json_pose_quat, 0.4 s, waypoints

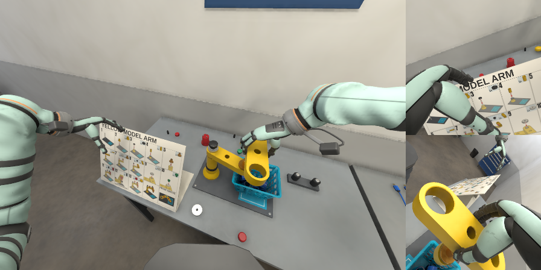R 370 -150 316, 2 1 -100, 24 97 2, 52, tips 13 8 105, 20 72 105, 6 72 105. L 419 308 309, -3 -42 -91, -100 9 0, 81, tips 13 10 103, 18 -89 104, 3 -90 105. Base. Head 2 40. Camera 114 3 632, 72 2 -70, 3 -100 0
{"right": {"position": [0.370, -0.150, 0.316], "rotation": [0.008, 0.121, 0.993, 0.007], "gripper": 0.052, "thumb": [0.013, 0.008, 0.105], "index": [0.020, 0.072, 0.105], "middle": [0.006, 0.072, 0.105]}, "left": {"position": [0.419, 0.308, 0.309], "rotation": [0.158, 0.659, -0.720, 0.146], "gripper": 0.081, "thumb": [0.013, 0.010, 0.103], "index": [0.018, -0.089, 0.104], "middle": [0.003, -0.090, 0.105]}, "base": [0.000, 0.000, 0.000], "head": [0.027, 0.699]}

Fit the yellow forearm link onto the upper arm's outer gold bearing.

{"right": {"position": [0.345, -0.137, 0.281], "rotation": [0.003, 0.083, 0.996, 0.010], "gripper": 0.036, "thumb": [0.014, 0.030, 0.102], "index": [0.019, 0.062, 0.104], "middle": [0.005, 0.060, 0.103]}, "left": {"position": [0.419, 0.309, 0.309]}}
